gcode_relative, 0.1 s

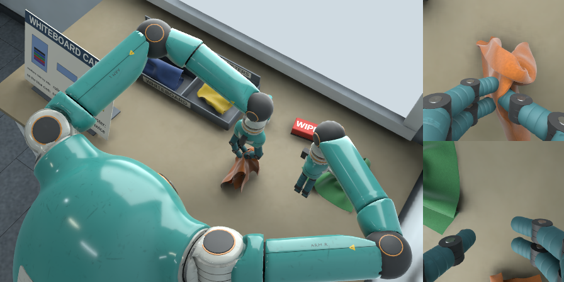R 464 -269 129, -1 -1 -100, -100 0 1, 34, tips 0 -26 146, 12 25 147, -12 25 147. L 436 -71 124, -1 8 -100, -1 -100 -8, 0, tips 0 11 145, 12 -3 146, -12 -4 147. Base. Camera -176 -375 1264, 44 30 -85, 60 -80 3

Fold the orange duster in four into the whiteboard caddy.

T2 G91 G1 X0.0 Y-4.6 Z-1.8 A-0.5 B-0.1 C0.0 S0.0
